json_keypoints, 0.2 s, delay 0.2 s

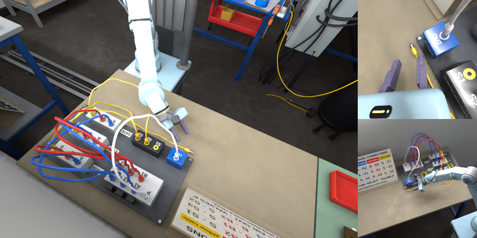R 516 410 66, 27 74 -62, 95 -32 2, 35. Camera 833 500 665, -54 -17 -82, -43 90 9
{"arm": {"points": [484.0, 321.3, 140.0, 489.8, 419.0, 65.2, 542.0, 401.1, 66.3]}}

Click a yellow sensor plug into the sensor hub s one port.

{"arm": {"points": [486.5, 327.4, 125.5, 493.0, 426.8, 53.1, 545.0, 408.2, 53.3]}}
